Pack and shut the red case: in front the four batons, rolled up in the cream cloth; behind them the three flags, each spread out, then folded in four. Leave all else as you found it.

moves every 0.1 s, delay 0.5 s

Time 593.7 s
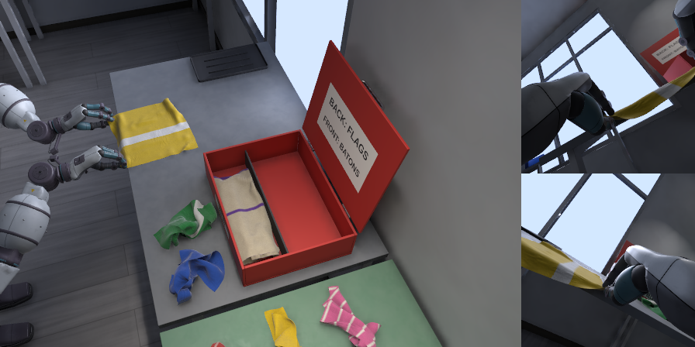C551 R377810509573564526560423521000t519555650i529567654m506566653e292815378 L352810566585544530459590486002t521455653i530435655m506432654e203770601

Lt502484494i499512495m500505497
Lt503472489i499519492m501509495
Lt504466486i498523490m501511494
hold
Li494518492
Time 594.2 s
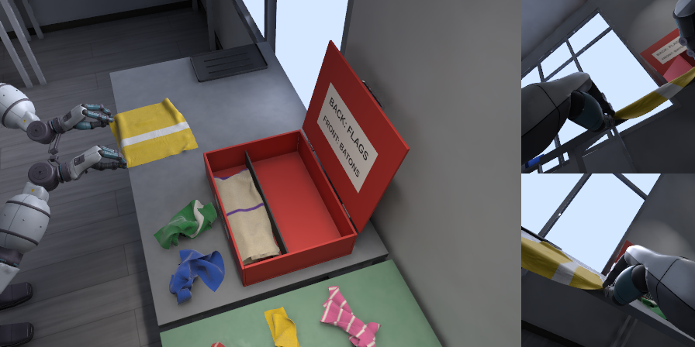C551 R377810509573564526560423521000t519555650i529567654m506566653e292815378 L352810566585544530459590486000t521455654i530437655m506437655e203770601

Li496518491
Li497519491
L500500500
hold
hold
R503484500500500501500e509496501 L504484501499500502500e502490507
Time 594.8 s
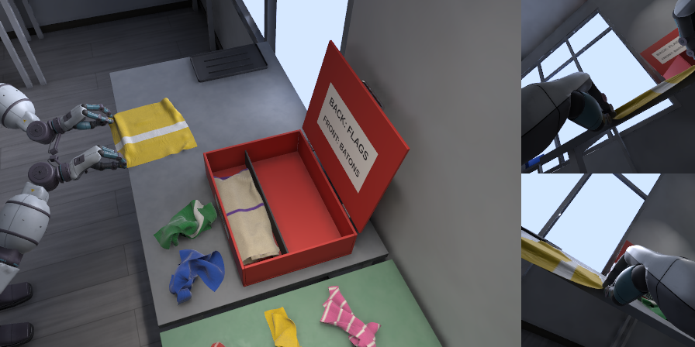C551 R377810509573564526560423521000t519555650i529567654m506566653e292815378 L352811566585544530459590486000t516448652i531440654m505437655e203770601

R506468499499500502500e517494504 L508467501498500504500e503482511
R511457499499500502500e522491506 L513455501498500505500e506479513
R513462498499500503500e522491507 L515460499498500506500e508483510
R517461498499500502500e524489507 L519460499499500505500e512486508
R519463498499500502500e525488508 L522462499499500505500e515488507
R521463498499500502500e526487508 L523462499498500505500
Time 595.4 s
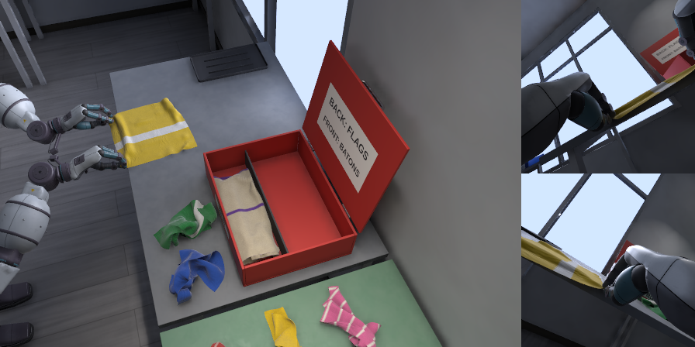C551 R377806509572564526560423521000t519555650i529567654m506566653e295814378 L353807566584545530458589485000t516447652i530440654m505437655e203766603

R522464497499500503500e526486508 L524463499498500506500
R523465496499500503500e527485508 L525464498498500506500
R524466496e527484507 L526465498498500505500
R526467496499500502500e527483507 L527466497498500505500
R527467497499500503500e526481508 L529466497498500505500
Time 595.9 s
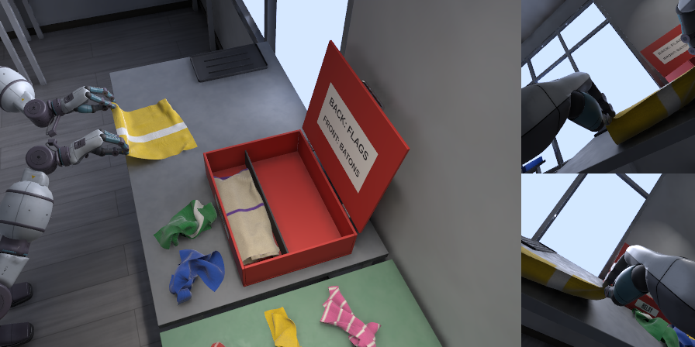C551 R385787508570568524564426523000t519555650i529567654m506566653e307808382 L362787566580553528450585483000t516447651i530440654m505436655e210760607

R527467496e526480507 L530466497498500505500
R528469496500500502500e525480506 L530468497498500505500
R529470495499500502500e525480505 L530469496498500505500
R529470495499500503500e524478506 L531469496499500505500
R530471495499500503500i500481492e523478505 L531470496499500505500
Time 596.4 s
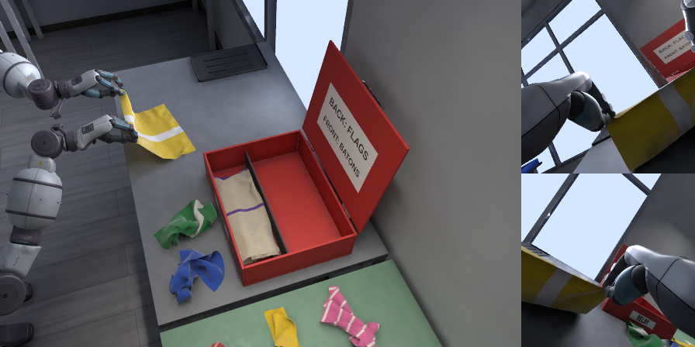C551 R397770506567571523567429524000t519555650i529567654m506566653e320800386 L374770564574561526442579480000t516447651i530440654m505436655e223756608

R531472495e522478505 L532471496498500505500
R532473494499500502500e521478504 L533472494498500505500
R532474494499500502500e521477504 L534472494498500505500
R533474493500500503500e520477504 L534473494498500505500
R533476493500500502500e518477503 L535475493498500505500
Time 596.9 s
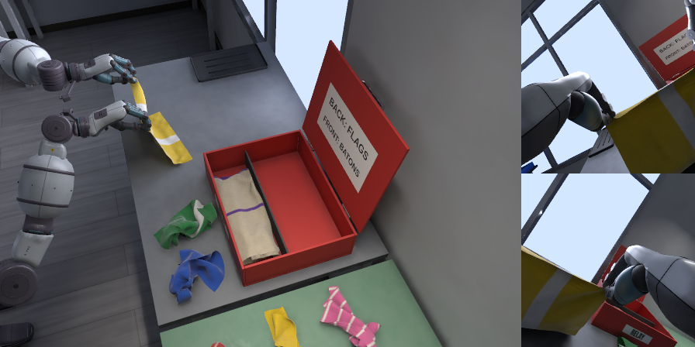C551 R411754504563574522570433525000t519556650i529567654m506566653e333789389 L390754563569568524435573478000t516447651i530440654m505436655e241751607

R535478492499500502500 L536476493499500505500
R533481492499500502500 L534479492499500505500
R522488494 L522487494
L509495498499500501500
R500500500
